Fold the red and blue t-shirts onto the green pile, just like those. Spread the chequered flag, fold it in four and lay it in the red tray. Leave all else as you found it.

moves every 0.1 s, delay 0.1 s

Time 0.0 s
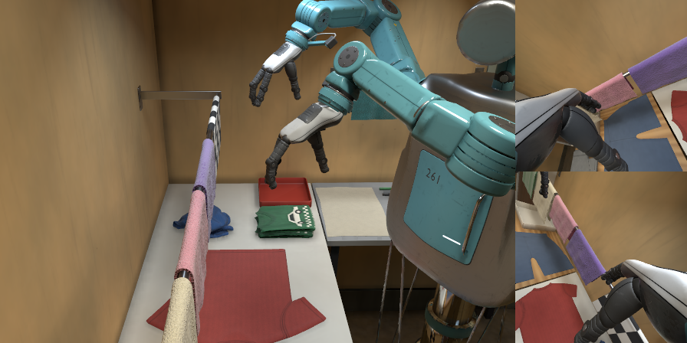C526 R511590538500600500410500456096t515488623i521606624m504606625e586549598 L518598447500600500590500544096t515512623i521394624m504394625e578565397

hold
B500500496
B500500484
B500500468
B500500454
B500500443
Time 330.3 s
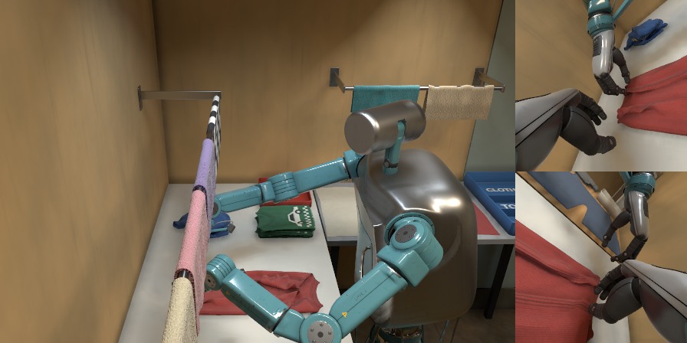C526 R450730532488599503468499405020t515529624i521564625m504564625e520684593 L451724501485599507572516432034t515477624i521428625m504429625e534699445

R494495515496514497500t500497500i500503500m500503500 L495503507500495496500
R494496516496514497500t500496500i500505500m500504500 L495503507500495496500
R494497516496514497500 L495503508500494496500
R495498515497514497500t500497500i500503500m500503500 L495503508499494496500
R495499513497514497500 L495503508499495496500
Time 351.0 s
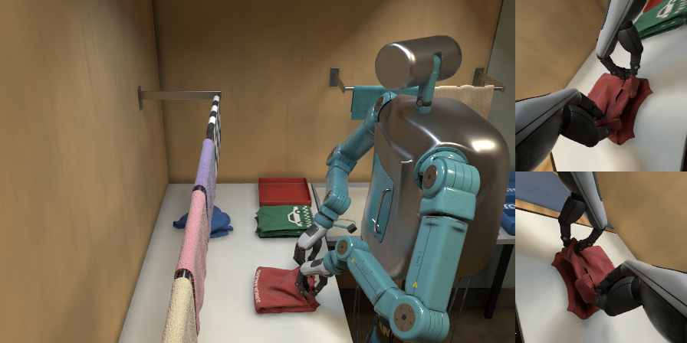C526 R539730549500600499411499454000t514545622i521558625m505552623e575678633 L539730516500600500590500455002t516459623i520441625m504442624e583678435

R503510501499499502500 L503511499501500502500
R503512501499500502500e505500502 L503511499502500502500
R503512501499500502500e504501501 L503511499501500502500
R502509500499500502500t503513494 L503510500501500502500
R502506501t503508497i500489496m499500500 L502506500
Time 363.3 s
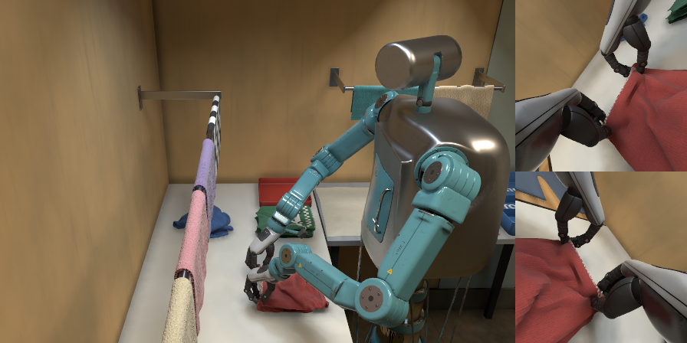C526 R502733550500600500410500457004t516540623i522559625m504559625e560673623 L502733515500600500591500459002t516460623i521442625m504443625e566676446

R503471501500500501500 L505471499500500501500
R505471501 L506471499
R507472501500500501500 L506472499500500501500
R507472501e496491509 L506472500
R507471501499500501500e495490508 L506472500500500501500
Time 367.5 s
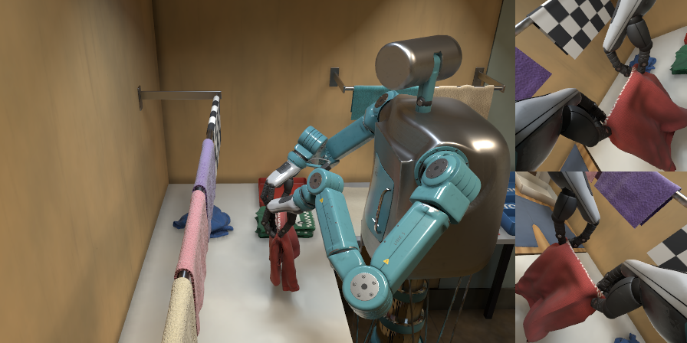C526 R513677551491599496410490457004t516540623i523559625m504559625e557671621 L513677515491600503591510459002t516460623i521442626m505444625e556662438

hold
hold
hold
R500496501e503500497 L501496499e503501501
R500490501e507498493 L501489499e508502507
R501484500e509493491 L500484500e511501511
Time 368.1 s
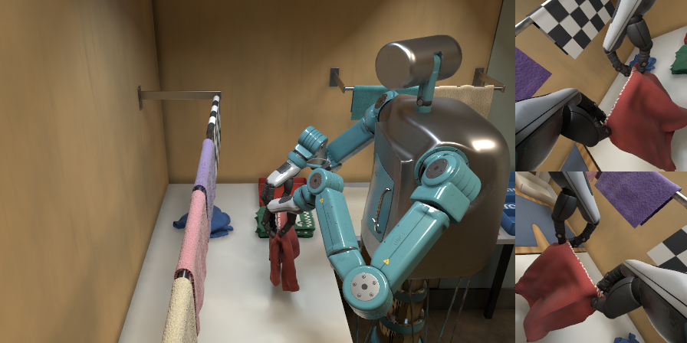C526 R513676551491599496410490457004t516540623i523559625m504559625e559673618 L513676515491600503591510459002t516460623i521442626m505444625e557663440

R501485500e509492491 L500485500500500500500e511501512
R500491500e508498492 L500492500e510505511
R499498500e505502494 Le506507508
hold
hold
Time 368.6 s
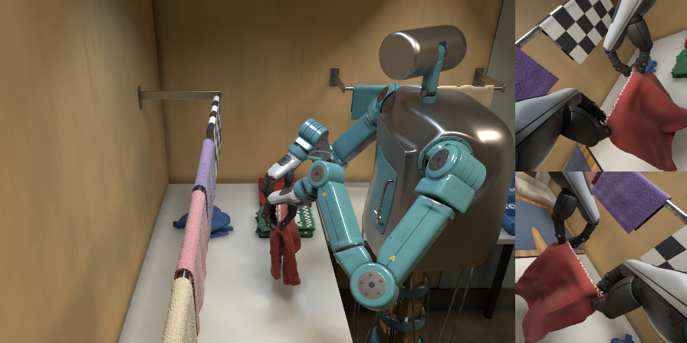C526 R513671551491599496410490457004t516540623i523559625m504559625e562671615 L513671515491600504590510459002t516460623i521442626m505444625e561664444

hold
hold
hold
B500500498
B500500490
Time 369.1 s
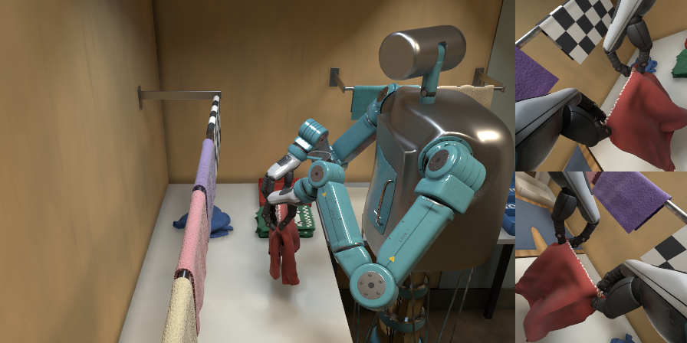C526 R513671551491599496410490457004t516540623i523559625m504559625e562671615 L513671515491600504590510459002t516460623i521442626m505444625e561664445

B500500479
B500500466
B500500455
B500500446
Lt501480492 B500500438
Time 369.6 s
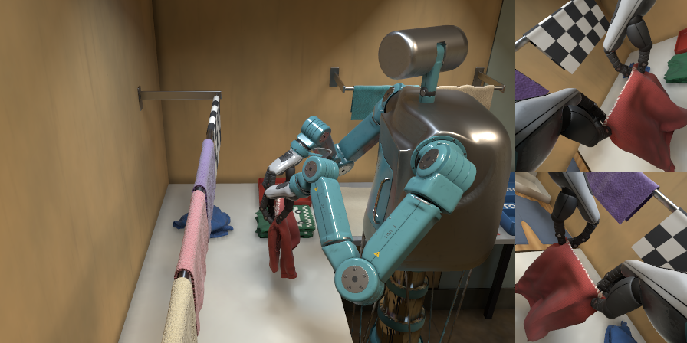C526 R515671560490599497406490466004t516540623i523559625m504559625e570671619 L511671525491600504586510450002t516460623i521442626m505444624e552664450

B500500431
B500500427
Li499517493m500507497 B500500424
B500500423
B500500424
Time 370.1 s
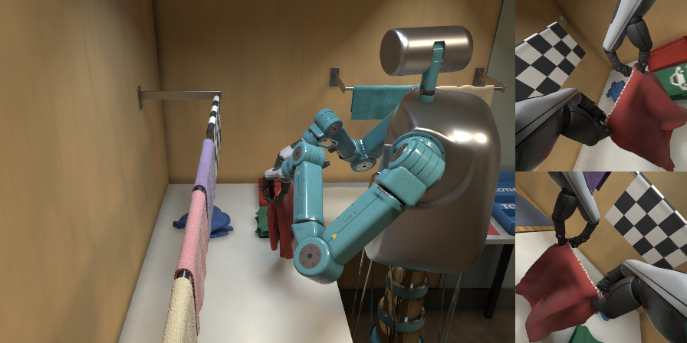C526 R526671588490599500401490495004t515540623i523559625m504559625e599671629 L513671555493600507568510427001t517459623i522442626m505444625e528664475

B500500427
B500500432
Lt500480491 B500500439
R500500500500500500500 B500500448
B500500457
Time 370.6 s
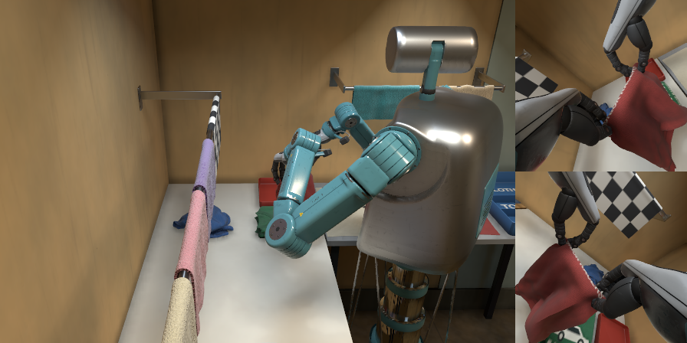C526 R542671610490599503403490520004t515540623i523559625m504559625e622671630 L521671581495600508547510412001t518459623i523442626m504444625e516664498

B500500468
B500500479
B500500491
hold
hold
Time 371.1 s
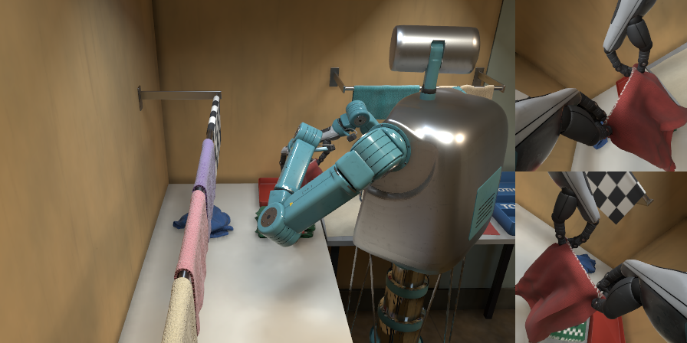C526 R549671616490599503405490529004t515540623i523559625m504559625e629671630 L525671589495600509539510409001t518459623i523442626m504444625e513664505

B500500499
hold
hold
hold
hold
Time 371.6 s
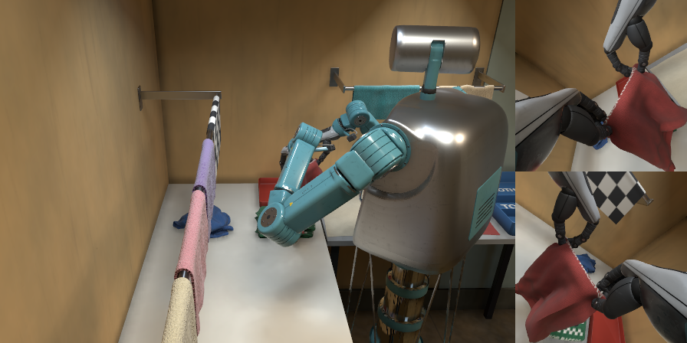C526 R549671616490599503405490529004t515540623i523559625m504559625e629671630 L525671589495600509539510408001t518459623i523442626m504444625e513664505

R500500500 L500500500
hold
hold
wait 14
R498500502500499500500 L498500501500499500500
R494500504501498500500 L496500502500498501500
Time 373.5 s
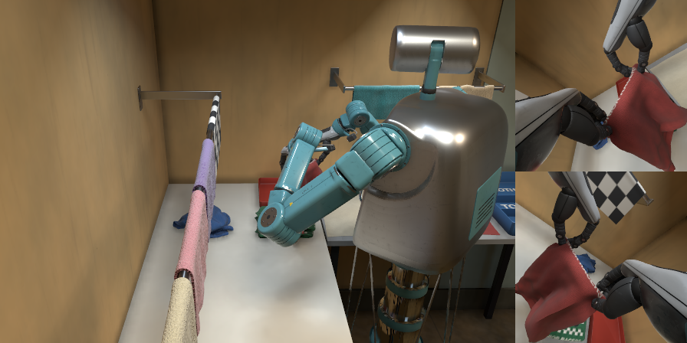C526 R549671616490599503405490529004t515540623i523559625m504559625e629671630 L525671589496600509539510409001t518459623i523442626m504444625e513664505

R490500506501498501500 L494500504500497502500
R486500508502497501500 L492501506500496502500
R482500511502495501500 L489501508500495503500
R479500513503494502500 L487501509501494503500
R477501514503494502500 L486501510501493503500
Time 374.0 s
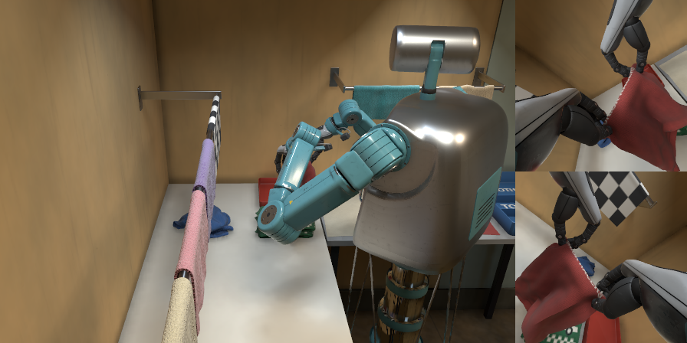C526 R542671620489599506403488522004t515540623i523558625m504559625e627669631 L521671592491599509545512412001t518459623i523442626m504444625e513664507

R476501514503494502500 L485501510500492504500
R475501514502493502500 L485501510501492504500
R475501515502493503500 L485501510501492503500
R475501515501494503500 L484501510501492502500
R475501514501494503500 L484501510501492503500
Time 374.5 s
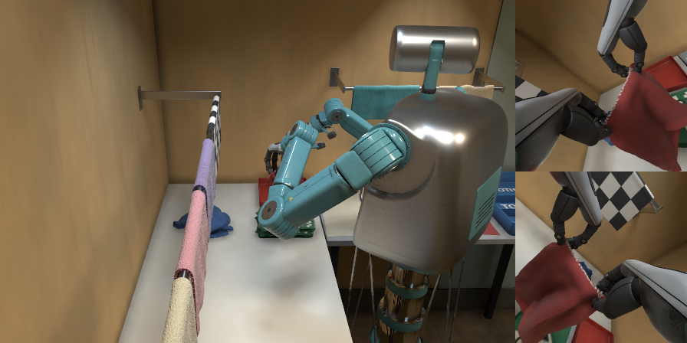C526 R529672628485598508402484511004t515540623i523558625m504559625e622665634 L513672597485598508557515419001t517459623i523442626m504444625e514664512

R475501514501494504500 L484501510502492503500
R475501514501493504500 L484501509502492503500
R476502514501493503500 L485502509501491503500
R475502514501494504500 L485502510501491503500
R475502514500494504500 L485503511501492503500
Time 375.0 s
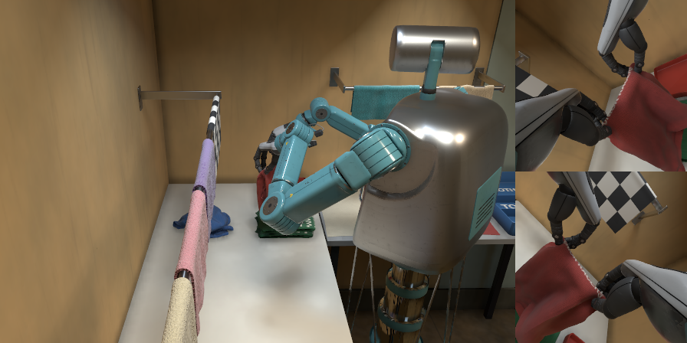C526 R516673635479597508402479499004t515540623i523558625m504559625e616660635 L504673602479597507568520429001t517459623i523442626m504444625e515663517

R475502514500493504500 L485503511501492504500
R475503513500493505500 L486504510501492504500
R475504512500493505500 L486504510501492504500
R475505511500493505500 L485504509501492505500
R475506510501494505500 L485505508501492505500
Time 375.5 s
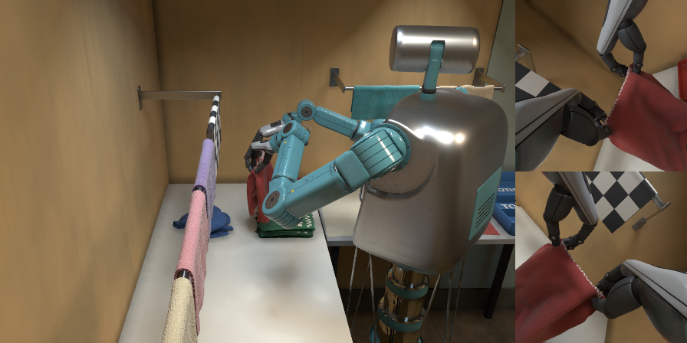C526 R502674642471596505405472487004t516540623i522558625m504559625e608655635 L496675608471596505576526440001t516459623i523442626m504443625e517662523

R475508508500495506500 L486508507500492506500
R477509507500495506500 L487509506500493506500e502497508
R480509505500495506500 L489509505500494505500e501498505
R483508504500496505500 L491508504501495505500
R488506503500497503500 L494506503501496504500
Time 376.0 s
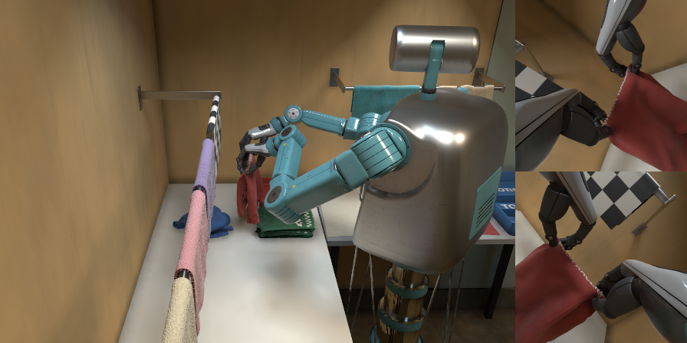C526 R490679646462592501410463478004t516540623i522559625m504559625e598648631 L489679611462593501580533450001t516459623i523442626m504443625e518661527

R492503502500498502500 L496504502
R496502500 L497502500500499501500
hold
L500500500
hold
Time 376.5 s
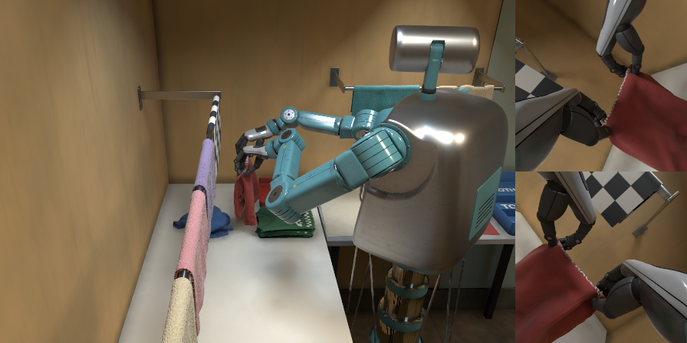C526 R487680646460591500411461476004t516540623i522559625m504559625e593644628 L487680612459591500581536453001t516459623i523442626m504443625e519661529

hold
hold
hold
hold
hold
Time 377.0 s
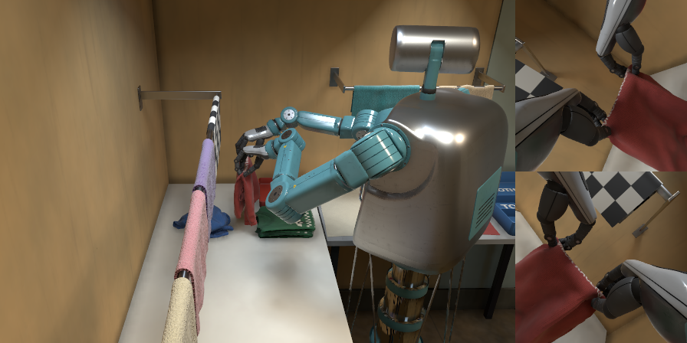C526 R487680646460591500411461476004t516540623i522559625m504559625e593644628 L487680612459591500581536453001t516459623i523442626m504443625e519661529

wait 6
R500503500500500501500 L500503500
R500506500 L500506499
R501510500 L501511499
R502512500500500501500 L502513499500500501500
R503513500e505505501 L504514500
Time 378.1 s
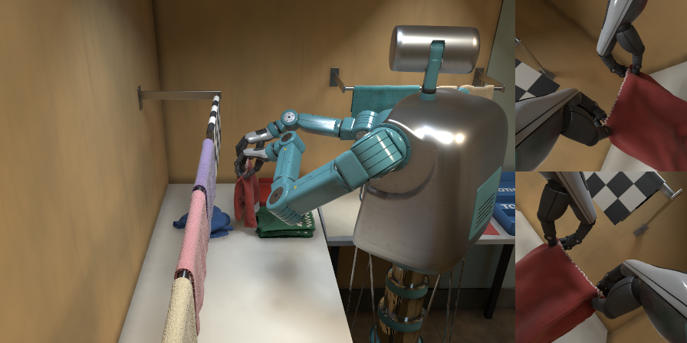C526 R487683646459591500412460476004t516540623i522559625m504559625e593645628 L487683612459591500581536453001t516459623i523442626m504443625e519662528

R505512500500500501500e508507504 L505512500
R509509500 L509509500
R514506500 L514505500
R518502500 L519503500
R522502500500500499500 L522502500500500499500
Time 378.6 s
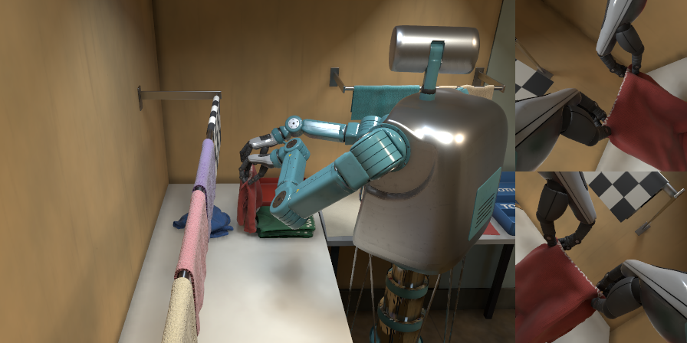C526 R492688646458591500412459476004t516540623i522559625m504559625e598650630 L492688611458591500580537453001t516459623i523442626m504443625e522665527

R523502500 L523502500
R523502500 L522502500499500499500
R522503500500500499500 L521502500499500499500
R520503500499500498500 L520502500500500499500e506502504
R519502500 L520502500500500499500
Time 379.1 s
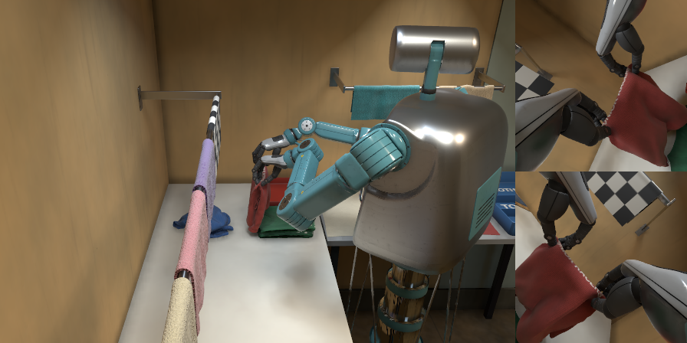C526 R504689646459591501411461476004t516540623i522559625m504559625e611658634 L504689611460592500581535453001t516459623i523442626m504443625e527668529

R519502500500499499500e517509502 L520503500500500498500
R520503501500499498500 L520503501
R520503501 L519503500500500498500
R519504501500500499500 L519504500
R518505500500500499500 L519505500
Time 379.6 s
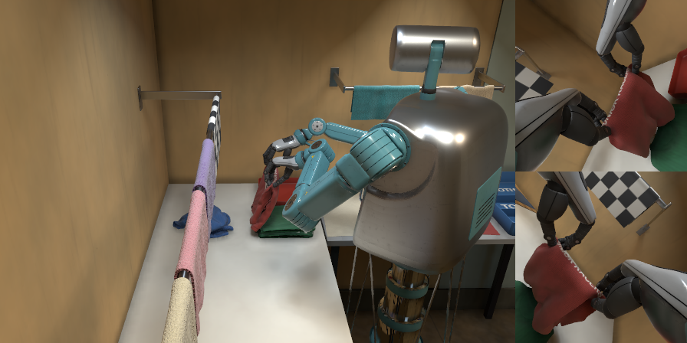C526 R514691646462592500410463476004t516540623i522559625m504559625e621662636 L514691611463593500582533453001t516459623i523442626m504443625e531669531

R518506500500500499500 L518507500500500499500
R518508500 L518508500
R518509500500500499500 L517509500500500499500
R517510500500500498500 L517510500500500499500
R517512500 L517511500500500498500
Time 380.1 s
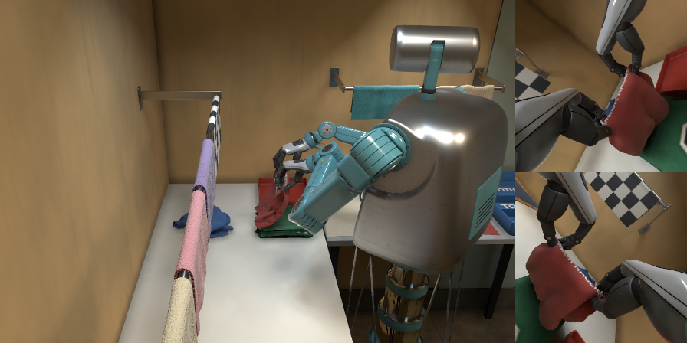C526 R524695646463593501410465476004t516540623i522559625m504559625e630665637 L523695611464593500582532453001t516459623i523442626m504443625e536672532

R516512500 L517512500
R516513501499500499500 L516513500500500499500
R515512500499500498500 L516512501500500499500
R515513500 L515512501500500498500e506502502
R515513500 L514513500e502499503
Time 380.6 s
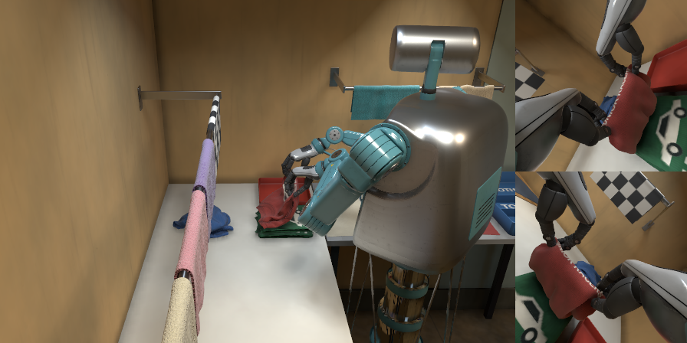C526 R532701646466594500409467476004t516540623i522559625m504559625e638668637 L532701612466594500583530453001t516459623i523442626m504443625e542674532

R514514500500500499500 L514514500500500499500e499497504
R514515500500500498500 L514514500500500499500e498497505
R513515500 L513515500500500498500e498497505
R513515500500500499500 L513515500e499496505
R512515501 L512516500e499496506
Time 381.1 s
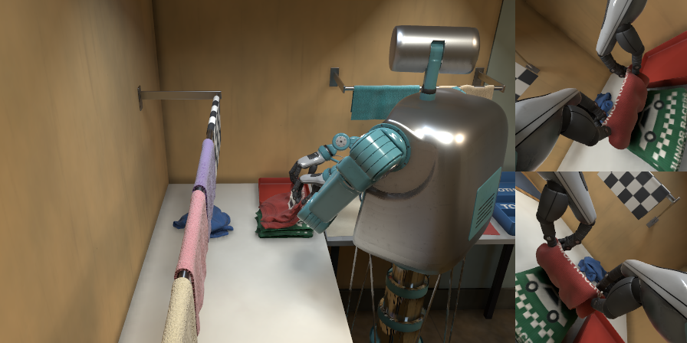C526 R540709646468595500408469476004t516540623i522559625m504559625e646670635 L540710611468595500584528453001t516459623i523442626m504443625e542673535

R512516500500500499500 L512516500500500499500e499496506
R511517500 L510516500e500497506
R510517500500500499500 L510516500500500498500e504499503
R509517501 L510516500e507502501
R509516500500499499500 L509516500
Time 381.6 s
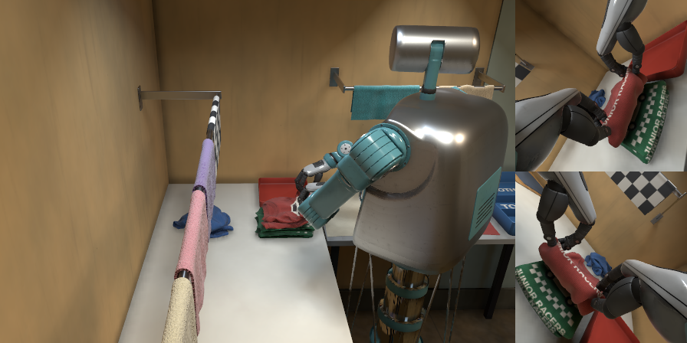C526 R545717646469595500408470476004t516540623i522559625m504559625e649671634 L545717611470595500584526453001t516459623i523442626m504443625e542672537

R508515500 L507515500
R505511500500500499500 L506512500
R503509500 L504508500500500499500
R502506500 L502506500
R502503500 L501503500
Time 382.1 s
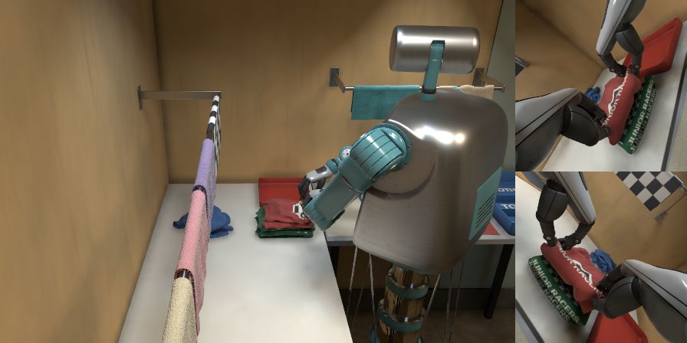C526 R548724646470595500407471476004t516540623i522559625m504559625e651672633 L548723611471596500585526453001t516459623i523442626m504443625e546673537

hold
R500500500
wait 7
R502504500500500499500 L502504500500500499500
R503508500500500498500 L503509500
R504511500500500497500 L505511500500500498500
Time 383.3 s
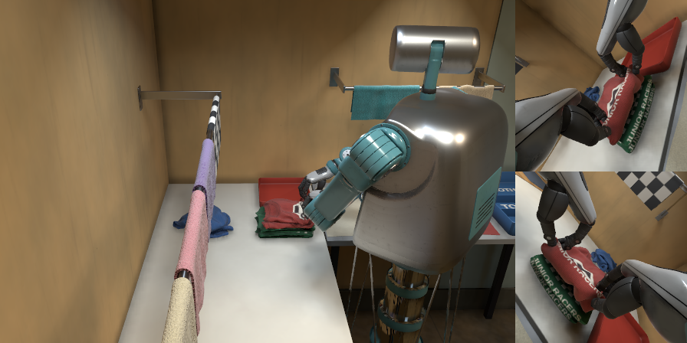C526 R549725646471596500407472476004t516540623i522559625m504559625e651672632 L549725611472596500585525453001t516459623i523442626m504443625e548674537

R505511500500500497500 L505511500500501497500
R505511500500500497500 L504511500
R504510499 L504511499500500498500i497517493
R503507500500500498500t502517493i498486495 Lt501486495i497513495m500506498
R502505500m500494498 L502505499t500498499i498505498m500500499
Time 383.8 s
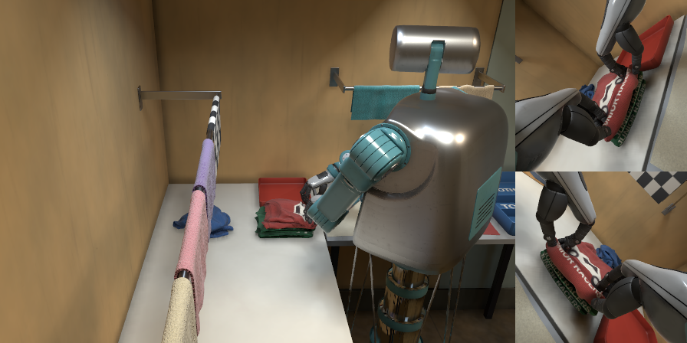C526 R551729646475597500406475476004t516540623i522558625m504558625e650673632 L551730612475597500585523453001t516459623i522442626m504444625e549674536

Rt501512496i498490497m500496499 Lt500506501i500499499m500497500
R502503500t500501499i499497499m500501500 L502504499t500506501
Rt500492501i499505500m500506501 Lt500510501i500494500m500492501
R502503500t500491501i500506500m501507501 Lt500509500i500495500m500492501
R502503500t500492501i500505500m501506501 L500503500t500508500i500496500m500492501
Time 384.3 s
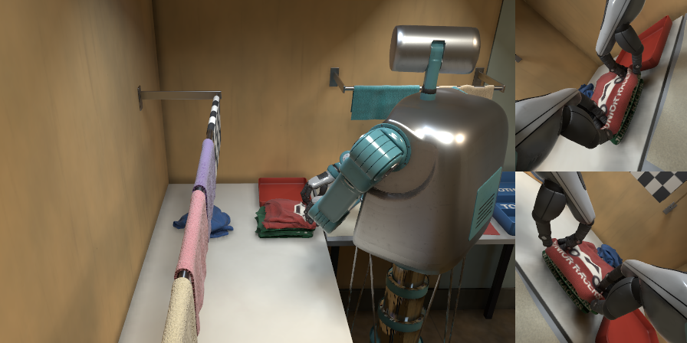C526 R551730646476597500406476476009t515536624i521560625m504559625e651673632 L552730611475597500585522453012t515467624i521438625m504440624e550674536

Ri500503500 Lt500502500m500495501
Rt500499500i500502500m500502500 Lt500498500
Rt500501500 Lt500494499i500501500m500499500
Lt501490498i500504499m500502500
Ri500501501 Lt501487497i500507498m500504499
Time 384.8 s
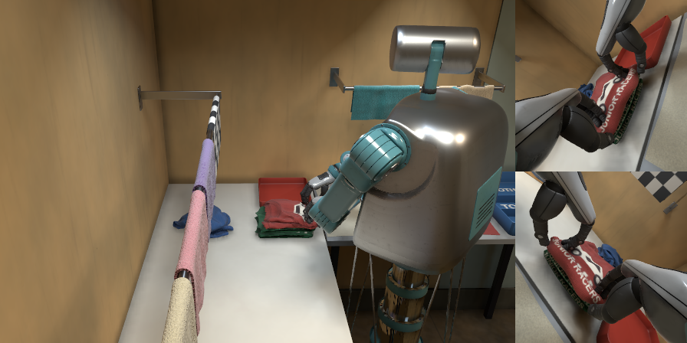C526 R552730646476597500406477476020t515529625i521564625m504565625e651673632 L552730611475597500585522453019t515469624i521436625m504434625e550674536

Lt501489497i500507498m500504499
Rt500497500i500505501m500504500 Lt500494498
Ri500506501 L501502499t500500499i500503499m500501500
Lt500507501i500499500m500498500
Rt500497500i500506500m499505501 Lt499514502i500494501m500494501
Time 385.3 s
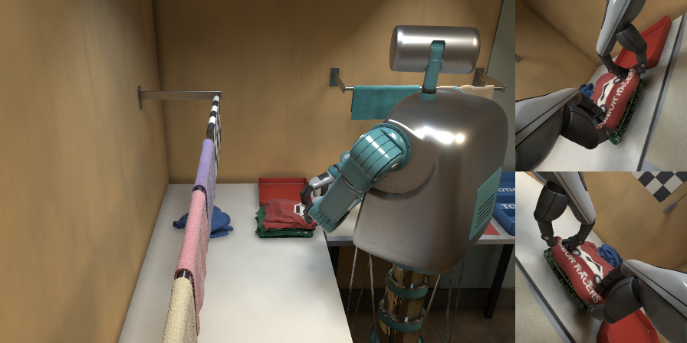C526 R552730646476597500406477476025t515528625i521567626m504568625e651673632 L552730611475597500585522453009t516461622i521437624m504437624e550674536

R501501500i500505500 L501502500t499513502i500494501m500493501
Rt500498500i500505500 Li500494501m500494501
Rm500501500 Li500495501m500496501
Ri501501500 Lt500501500m500497501
Rt500498500i501501500 L500501500t501501500i500496500m500496501
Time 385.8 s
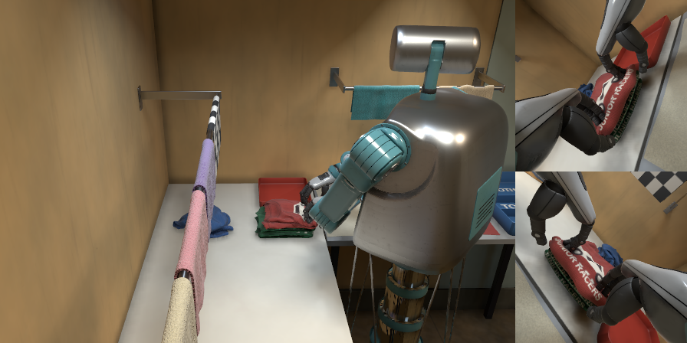C526 R552730646476597500406477476032t515525625i521573626m504572626e651673632 L553731611475597500585522453030t515476624i521431625m504430625e550675536

R502499500 L501499500i500496500
R504497500t500497500i500502500m501503500 L503497500t500503500i500494500m500495500
R506493500m501502500 L505493500
R506489500m501500500 L506489500500500499500m500497500
R503483500500500499500i500499500m500499500 L503483500i500501500m500500501
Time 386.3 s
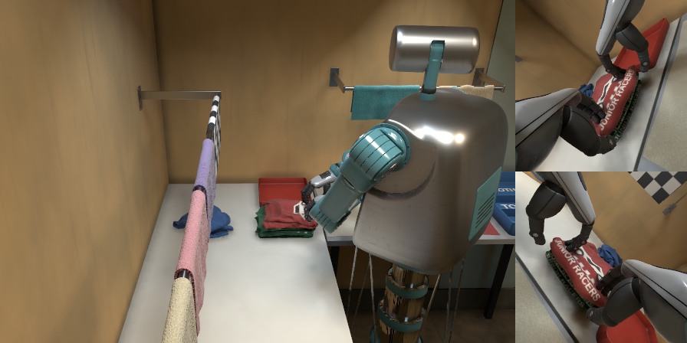C526 R554728646476597500406477476037t515522625i521574626m504574626e653672632 L554728611476597500585522453038t515478624i521425625m504425625e551675537

R499478501500500498500i500498500 L499478500500500498500i500503500m500502500e490496502
R497476501500500498500 L497476500500500498500m500503500e487494503
R496477500500500498500 L497477500500500497500e486492504
R494479500500499497500 L495479501e483490506
R491480500500499497500 L491481500499500498500e480488506
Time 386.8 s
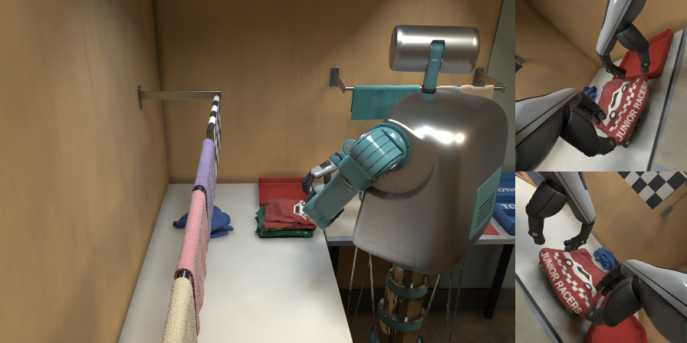C526 R554717646479598500405480476036t515522625i521573626m504573625e655669635 L554717611479598501586518453036t515479624i521428625m504427625e546672537

R486482500500500498500 L486483500499500497500e478488504
R483483500500500498500 L482483500500500497500e479489500
R480485500500500497500 L480485500500500497500e481492497
R478486500 L478487500
R478490500500500498500 L478489500500500498500
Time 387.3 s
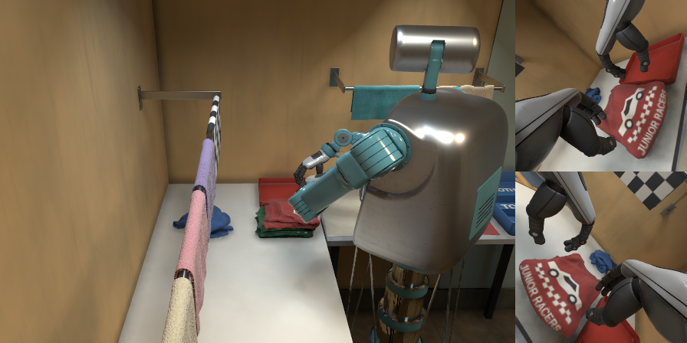C526 R546708646484599500404485476036t515522625i521572626m504573625e646667639 L546709611484599500587514453036t515479624i521428625m504428625e535667538

R481493500 L481492500
R486495499500500499500 L486495500500500499500
R490496500 L491497500
L495499500
L498500500
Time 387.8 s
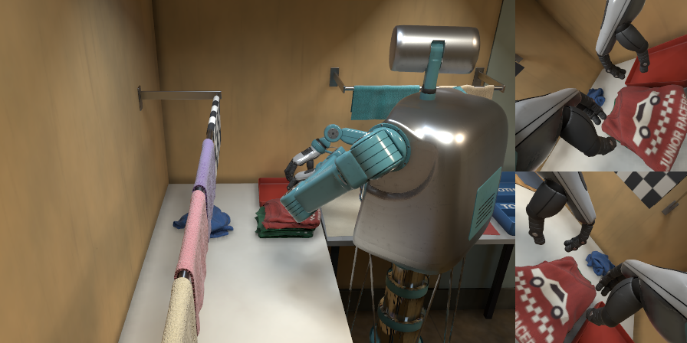C526 R538705646486599500404486476036t515522625i521572626m504573625e636665639 L538705611486599500587513453036t515479624i521428625m504428625e529665536

hold
R500500500
hold
Rt505502500i500504500
Rt528514498i501523499m500512502
Rt548535486i503545491m499532503
Rt547554469i504554480m500564488
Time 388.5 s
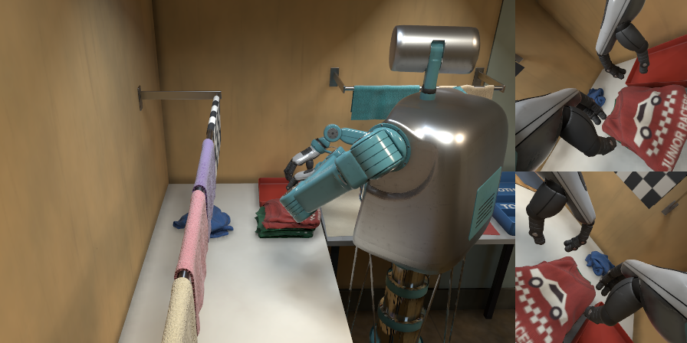C526 R538705646486599500404486476038t524525625i522580626m504575626e636665639 L538705611486599500587513453036t515479624i521428625m504428625e529665536

Rt521562457i504545475m500564477
Rt494551462m501544475
Rt485529478i501512489
Ri501505495m500506493
Rt493504499
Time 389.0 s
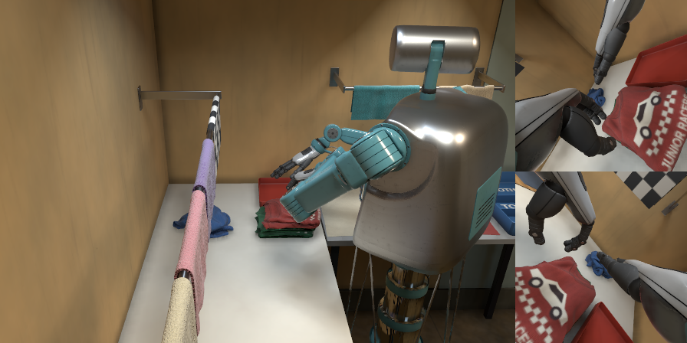C526 R538705646486599500404486476031t562600576i526641600m505651605e636665639 L538705611486599500587513453036t515479624i521428625m504428625e529665536

R500501499t496502499 L498499498
R500502497500501501500 L496498496
R499505494500503502500 L493498493501501500500
R498508492499505503500 L489497489502503501500
R497511489499506505500 L484496485502504501500
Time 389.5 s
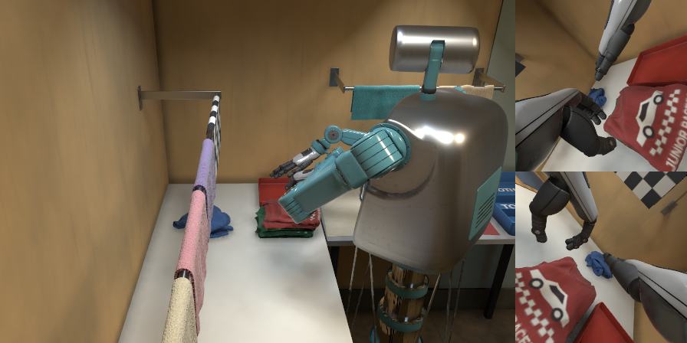C526 R538706645485599500404485477029t555604574i527644597m504653602e637666638 L536705610486599501587513452036t515479624i521428625m504428625e528665534

R497514488499507506500 L480495483502504501500e478496476
R497518487498507507500 L477495481503504501500e476494473
R497521488498508507500 L475495481503505501500
R498523489499509507500 L474497481503505501500
R498523491499509507500 L474497482503505502500
